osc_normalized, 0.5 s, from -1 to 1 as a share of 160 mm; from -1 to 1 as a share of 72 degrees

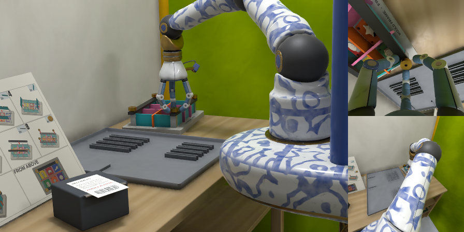R 553 -344 884, 0 0 -100, -54 84 0, 35, tips 0 -26 147, 22 13 146, -22 13 147. Base. Camera -246 1245 1286, 44 -87 -24, -90 -44 -4

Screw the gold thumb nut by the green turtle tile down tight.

[0.000, 0.000, 0.000, 0.000, 0.000, 0.000, 0.70, 0.000, 0.059, 0.000, -0.042, -0.020, 0.000, 0.037, -0.013, 0.001, 0.000, 0.000, 0.000]
